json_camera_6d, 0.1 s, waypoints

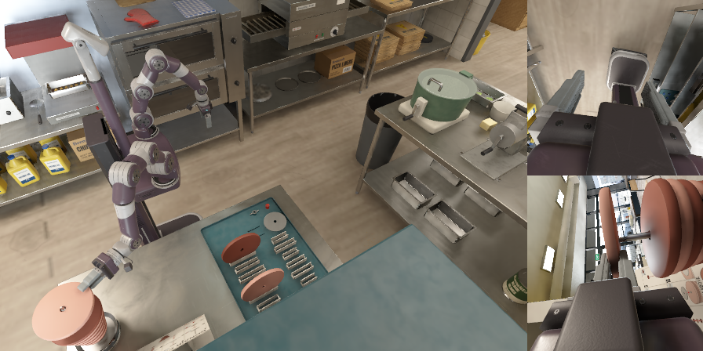R -628 396 1099, -49 65 -59, 0 67 74, 16. L -340 -326 1860, 0 67 75, 45 67 -60, 94. Base. Camera 1398, 0 -67 -75
{"right": {"position": [-0.628, 0.396, 1.099], "rotation": [-0.871, -0.364, 0.329, -0.001, 0.671, 0.741], "gripper": 0.016}, "left": {"position": [-0.340, -0.326, 1.860], "rotation": [0.893, -0.336, 0.299, 0.450, 0.666, -0.595], "gripper": 0.094}, "base": [0.000, 0.000, 0.000]}

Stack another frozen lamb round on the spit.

{"right": {"position": [-0.628, 0.413, 1.119], "rotation": [-0.872, -0.368, 0.324, 0.004, 0.656, 0.755], "gripper": 0.000}, "left": {"position": [-0.340, -0.326, 1.860], "rotation": [0.893, -0.336, 0.299, 0.450, 0.665, -0.596], "gripper": 0.094}, "base": [0.000, 0.000, 0.000]}
